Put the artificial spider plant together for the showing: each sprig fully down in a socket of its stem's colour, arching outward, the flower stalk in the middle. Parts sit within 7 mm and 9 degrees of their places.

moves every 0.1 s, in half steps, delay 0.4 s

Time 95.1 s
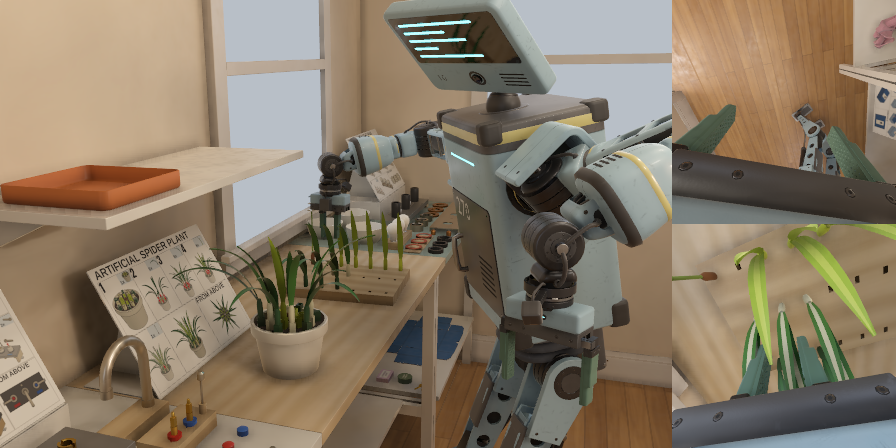C514 R492632745498600498593501463031e569560753 L573616476500600499428501569110e637520484

hold
hold
R500498500
R500492500500500500493
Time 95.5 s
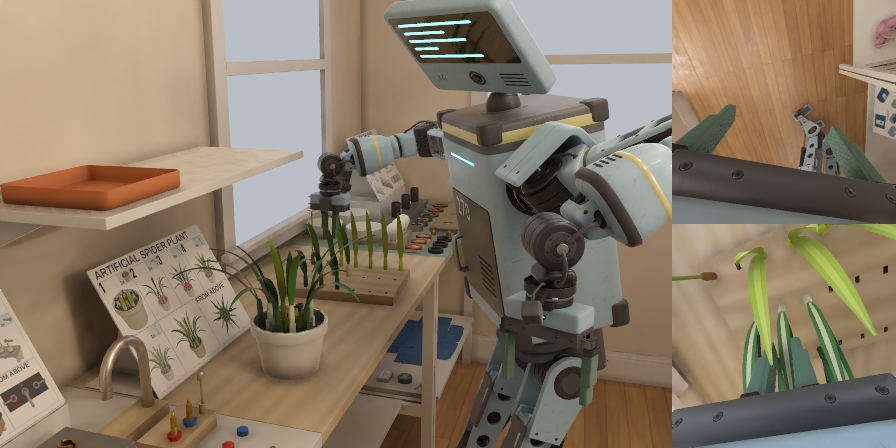C514 R492632745498600498593501463016e569560753 L573616476500600499428501569110e637520484

R500484500
R500474500
R500468500
R500470500
R500478500
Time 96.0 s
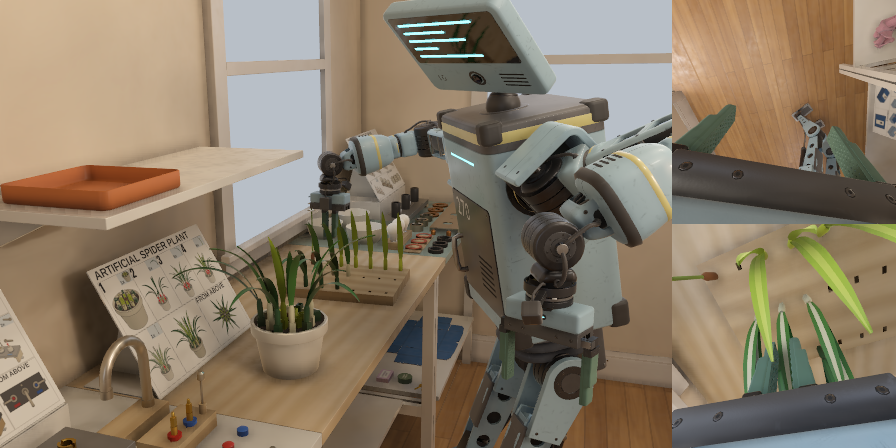C514 R492631745498600498593501463015e569560753 L573616476500600499428501569110e637520484

R500488500
hold
hold
hold
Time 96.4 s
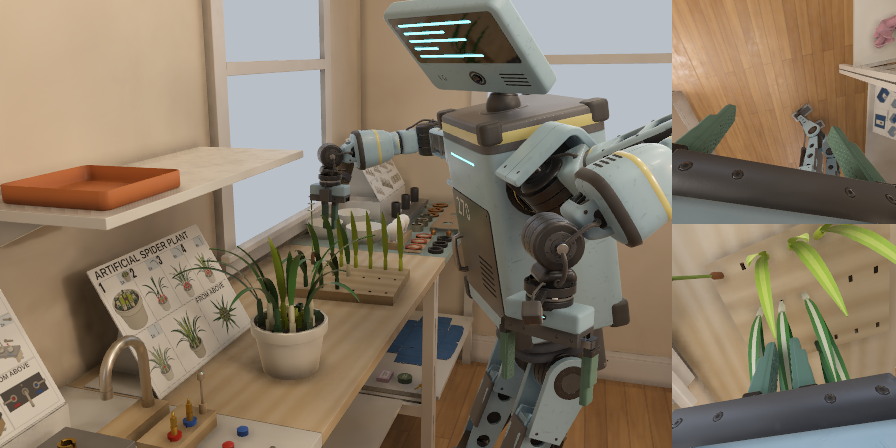C514 R492625745498600498593501463015e570560754 L573616476500600499428501569110e637520484

R499490497500496500500
R496476492500488500500
R495460483500474500500
R495448473500460500500
R497434456498440499500
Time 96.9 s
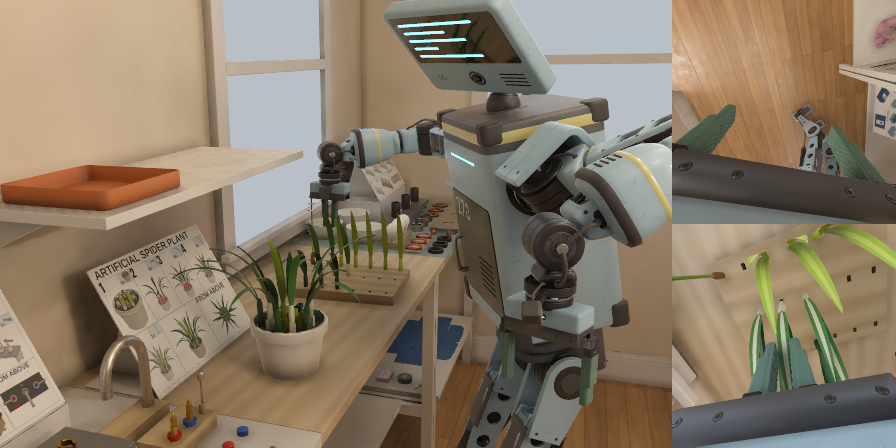C514 R492624745498600498593501463015e570559754 L573616476500600499428501569110e637520484

R498424442498422499500
R501424428500412500500
R505432421500408500500
R510440414498408499500
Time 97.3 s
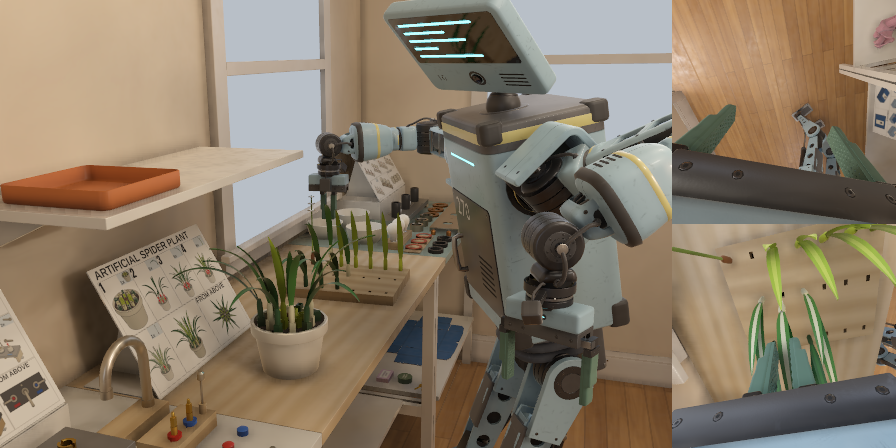C514 R491616742498600497598501481015e569559753 L573616476500600499428501569110e637520484

R509446412498412499500
R506456413500418500500e459480489
R502464413498424499500
R498472416498432499500
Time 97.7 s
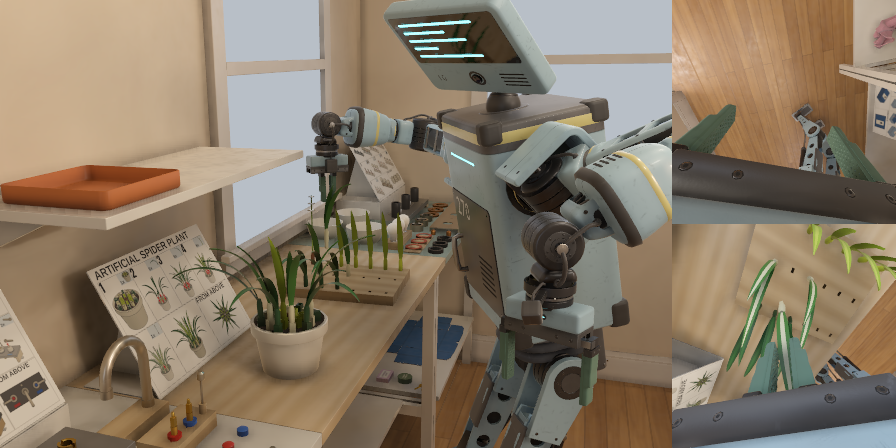C514 R492600726500600497590501544015e564557752 L573616476500600499428501569110e637520484

R496480418498436499500
R491484418500438500500
R490488417500438500500
R486494414498438499500
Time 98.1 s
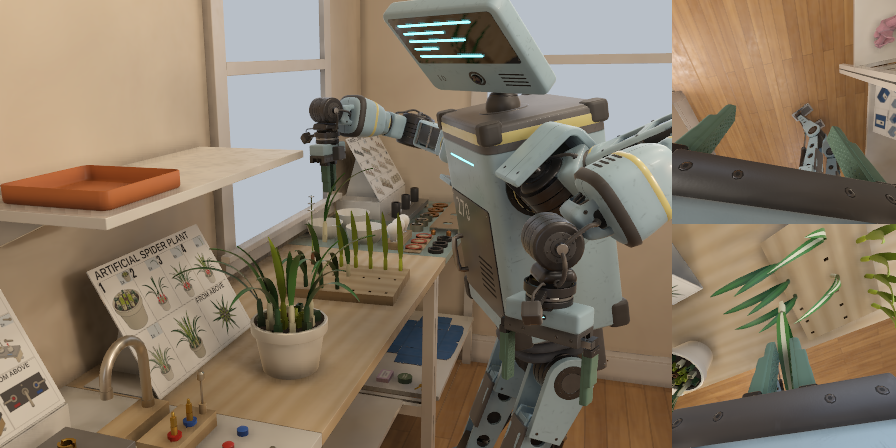C514 R493589707503600498545501589015e555553750 L573616476500600499428501569110e637520484

R481498410498436499500e435480455
R478504407500434500500e431478445
R476508402500432500500
R470514395500428500500
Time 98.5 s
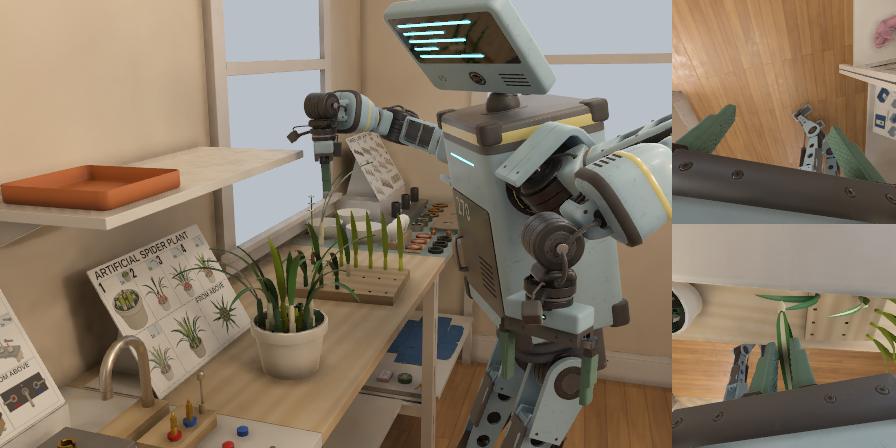C514 R492586689504600500498500600015e541549743 L573616476500600499428501569110e637520484

R464516389500422500500
R460522388500420500500
R457526389500422500500
R455528394497426501500e448504402
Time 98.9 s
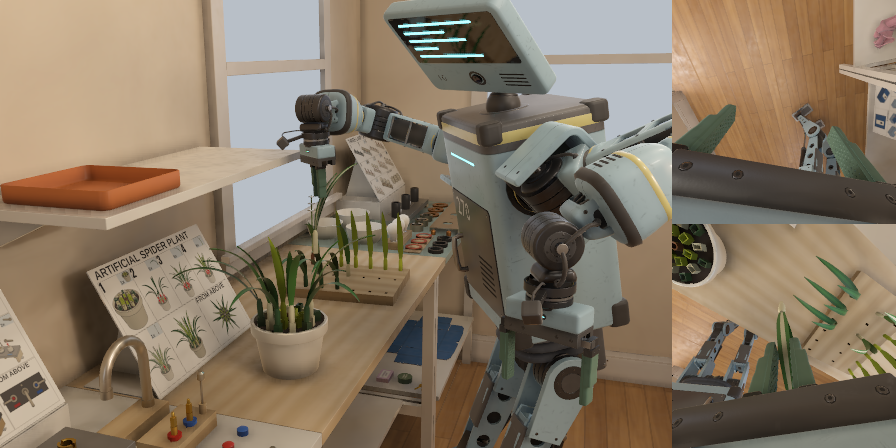C514 R488586668505600502449501586015e526546731 L573616476500600499428501569110e637520484

R454528403497432501500
R461526420499444502500
R469526438499456502500
R478518462499470502500
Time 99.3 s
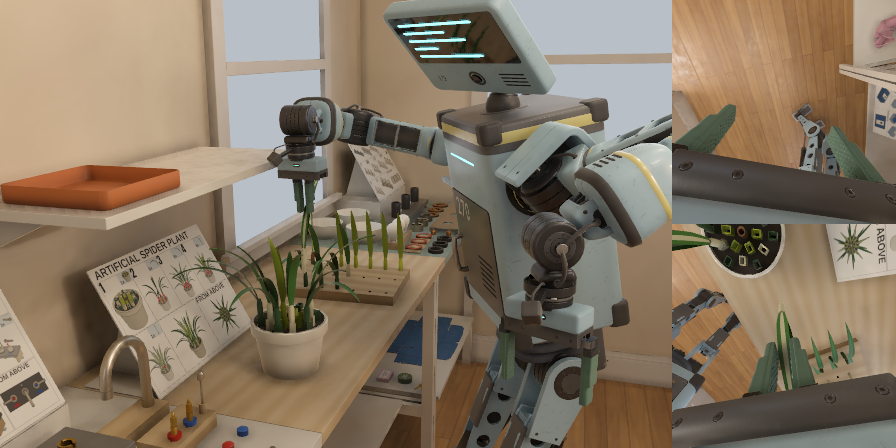C514 R480590646504600505412501548015e509546710 L573616476500600499428501569110e637520484

R486514480500484500500
R493506491500494500500
R497502497499498502500
hold
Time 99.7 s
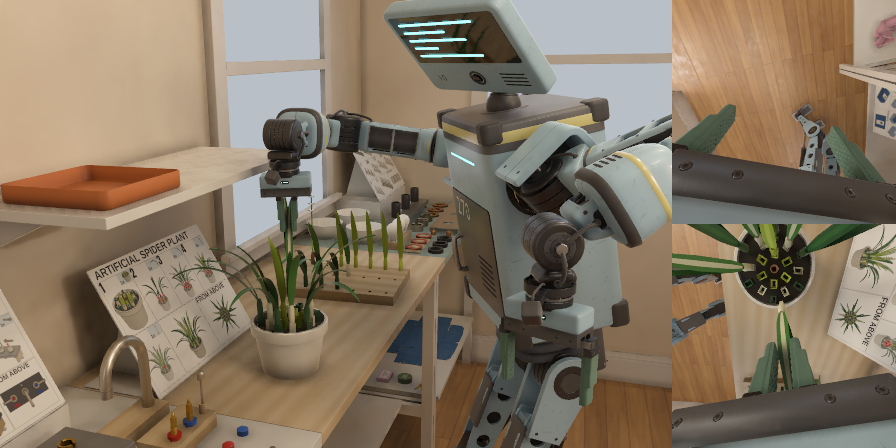C514 R471597625501600506400502498015e502548692 L573616476500600499428501569110e637520484

hold
hold
hold
R502506501
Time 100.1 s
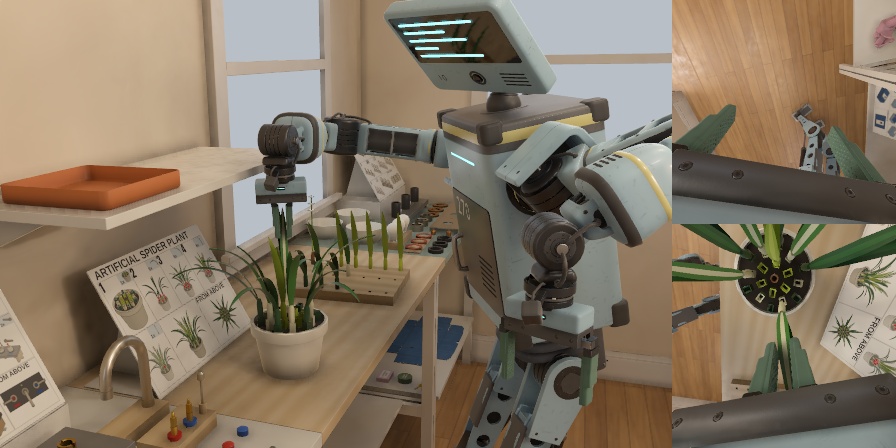C514 R469599622501600506400501490015e501549688 L573616476500600499428501569110e637520484

R501514503
R499526502
R498534499
R500536500
R500530500
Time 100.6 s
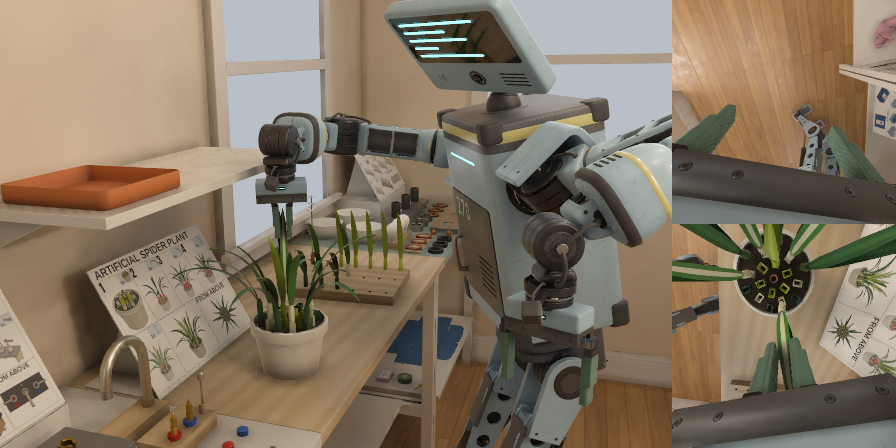C514 R469599622500600505400501491015e501549689 L573616476500600499428501569110e637520484

R500518500
hold
hold
hold
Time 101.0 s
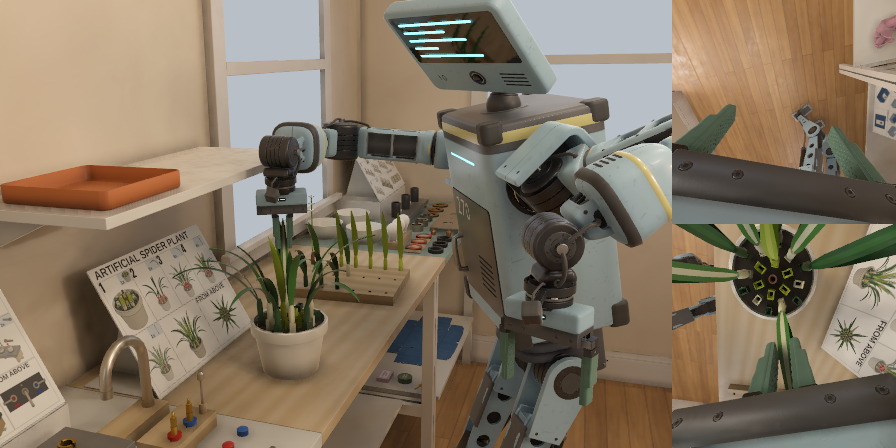C514 R469606622500600505400501490015e501553689 L573616476500600499428501569110e637520484

R500506500501500498511
hold
hold
hold
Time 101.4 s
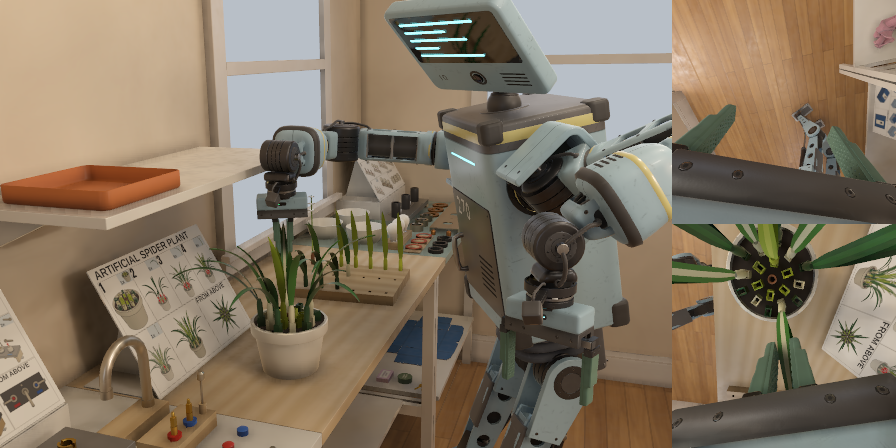C514 R469607622500600506400501491015e501554689 L573616476500600499428500569110e637520484

R500490500
R501476498
R502458501498504499500
R508442507498510499500
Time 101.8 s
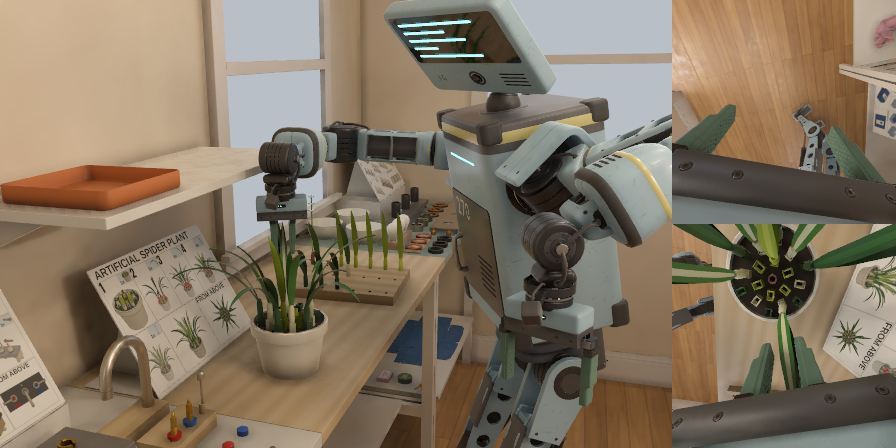C514 R469608622501600506400501491026e501554689 L573616476500600499428501569110e637520484

R518434526500526500500
R532438552502546501500
R542448577500564500500
R549458594500576500500e541476593
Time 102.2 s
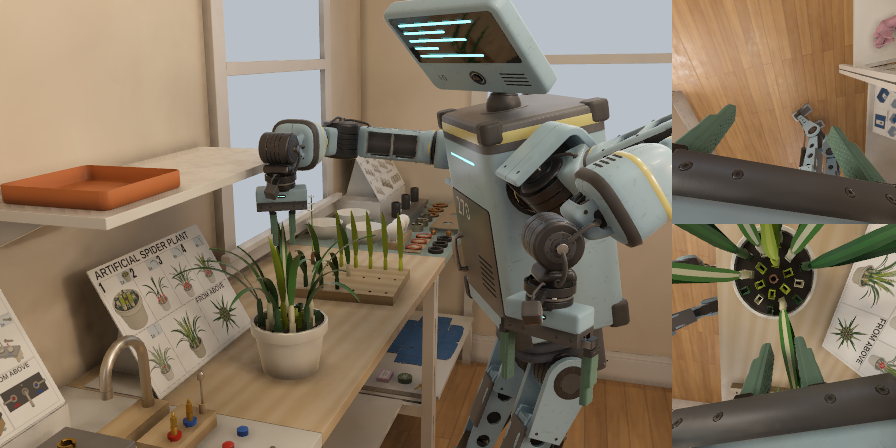C514 R469601622501600505400502493026e501552689 L573616476500600499428500569110e637520484

R548470607501584498500e550482601
R546478614501588498500e561494603
R544486618501590496500e571502602
R540490619501592496500
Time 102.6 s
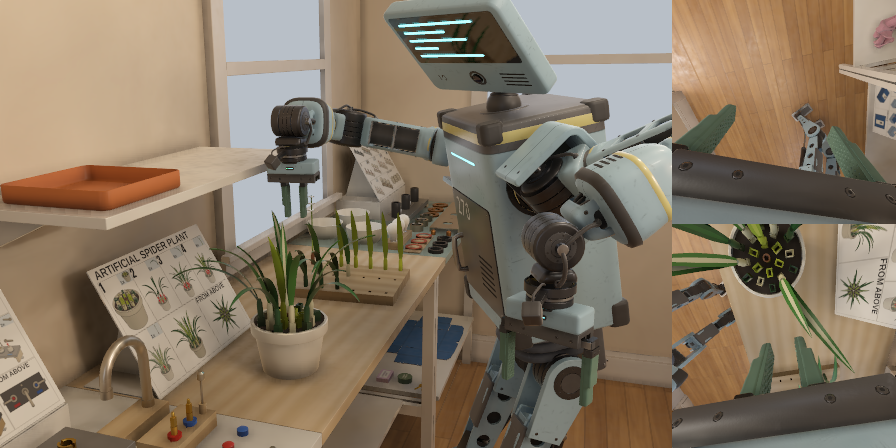C514 R477588635502600504405501532026e505545700 L573616476500600500428500569110e637520484

R536500617501590496500
R531504613501584496500
R526508605501578498500
R522512593501572498500
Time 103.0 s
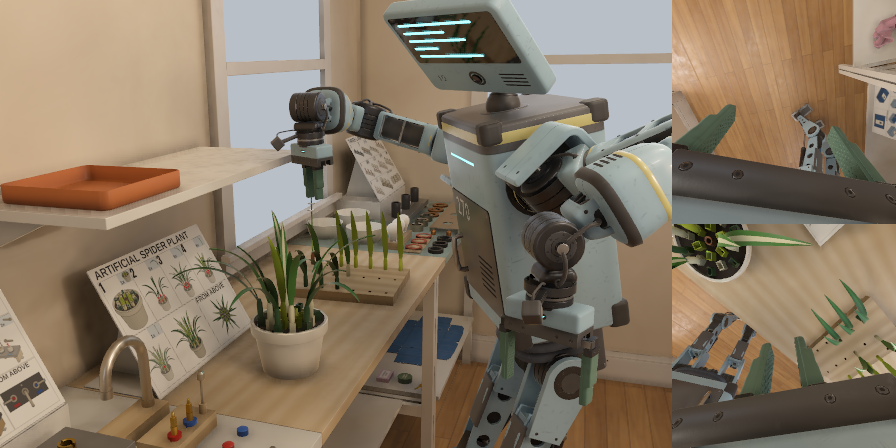C514 R486584660505600502446501584026e519543723 L573616476500600499428500569110e637520484

R518514585499566497505
R512516579499560497500
R507520581501562498500
R505524587501566496500
